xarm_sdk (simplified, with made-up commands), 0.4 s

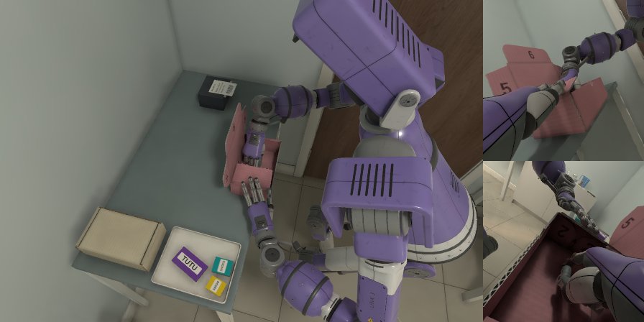R 391 -100 735, 0 8 -100, -1 100 8, 0, tips 33 78 95, 29 110 121, 5 40 64, -10 38 58. L 319 59 740, 21 -62 -76, -53 58 -62, 29, tips 55 -104 74, 27 -143 97, 10 -152 104, -18 -145 97. Base. Camera 236 501 1670, 18 -53 -83, -95 -32 -1
right.set_servo_cartesian([390.6, -100.1, 734.9, 175.3, -0.1, -179.7])
right.set_gripper_position(0)
right.move_thumb(33.2, 77.7, 94.8)
right.move_index(28.8, 109.9, 121.2)
right.move_middle(5.2, 39.9, 64.1)
right.move_ring(-10.1, 37.6, 58.4)
left.set_servo_cartesian([318.8, 59.5, 740.3, -140.7, -11.9, -147.4])
left.set_gripper_position(255)
left.move_thumb(55.1, -103.7, 73.9)
left.move_index(27.2, -143.3, 96.9)
left.move_middle(9.6, -151.7, 104.2)
left.move_ring(-17.8, -144.9, 97.3)
base.move(0.0, 0.0, 0.0)

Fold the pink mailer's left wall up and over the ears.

right.set_servo_cartesian([390.1, -105.2, 724.4, 178.2, 0.1, -179.8])
right.move_thumb(33.8, 78.4, 93.9)
right.move_index(25.4, 87.4, 126.2)
right.move_middle(5.2, 39.9, 64.0)
right.move_ring(-10.0, 37.6, 58.3)
left.set_servo_cartesian([356.8, 70.1, 725.1, -135.2, 1.0, -151.4])
left.set_gripper_position(254)
left.move_thumb(55.1, -103.6, 74.0)
left.move_index(27.2, -143.3, 96.8)
left.move_middle(2.2, -153.5, 97.8)
left.move_ring(-17.9, -144.7, 97.5)
base.move(0.1, 0.0, 0.0)
